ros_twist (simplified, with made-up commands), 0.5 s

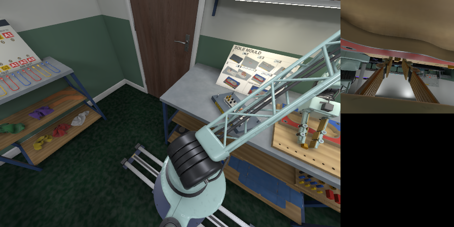R -425 -473 43, -5 90 -43, -100 -6 0, 38. Base. Camera 23 147 595, 36 -52 -77, -83 -56 0

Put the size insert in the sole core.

twist: {linear: {x: 0.000, y: 0.000, z: 0.000}, angular: {x: -0.01, y: -0.01, z: 0.00}}
gripper: {position: 0.000}
cmd_vel: {linear: {x: 0.000, y: 0.000}, angular: {z: 0.000}}
